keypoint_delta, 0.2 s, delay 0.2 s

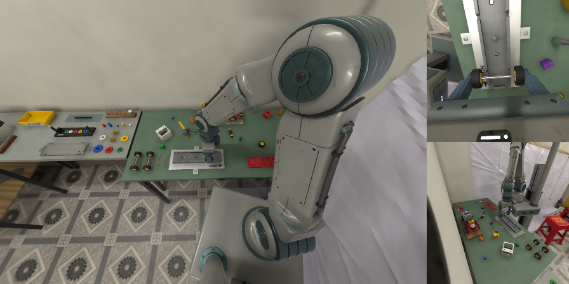R -14 599 333, 0 100 0, -3 0 100, 87. Base. Camera 675, 1 84 54, 100 -1 0

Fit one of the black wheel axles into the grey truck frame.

R504516500500500510500500490 B500500500
